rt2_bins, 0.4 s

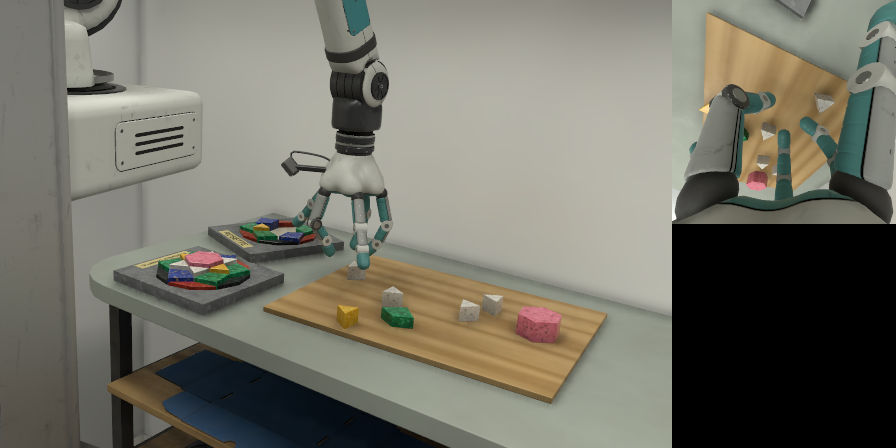R 530 -135 86, 0 0 -100, 78 -63 0, 44, tips 0 -30 147, 110 -36 132, 17 24 147, -18 24 146, -112 -36 130. Base. Camera -445 -509 416, 89 36 -27, 39 -92 7

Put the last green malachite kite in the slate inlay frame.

0 89 66 128 129 128 184 185 128 128 128 128 128 127 128 128 128 128 128 128 128 128 128 128 128 128
